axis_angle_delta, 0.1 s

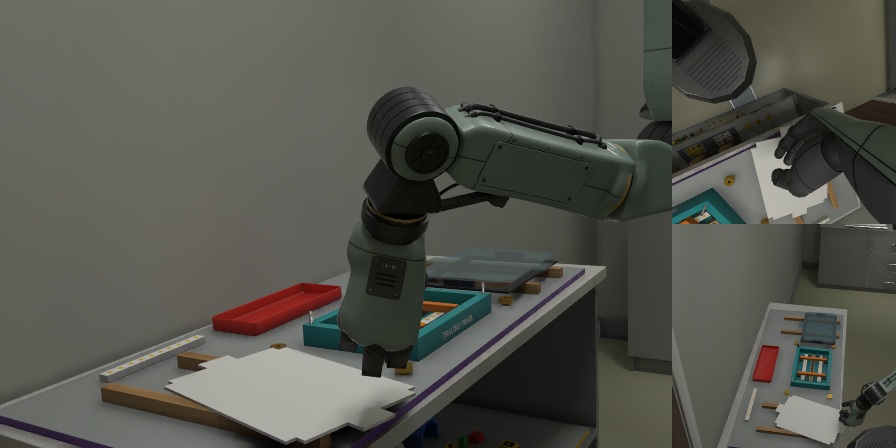R 407 70 123, 26 -82 -51, 12 55 -83, 15, tips 20 39 148, 30 73 150, 8 73 150, -13 48 80. Base. Camera 271 879 370, 22 -96 -15, -97 -22 -6

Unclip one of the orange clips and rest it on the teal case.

position: 0.5 -2.0 0.1; rotation: 0.13 -0.30 -0.95 15.6; gripper: 1.5; thumb: 0.0 -0.1 0.0; middle: 0.0 0.0 0.0; ring: 0.0 0.0 0.0
base: 0.0 0.0 0.0
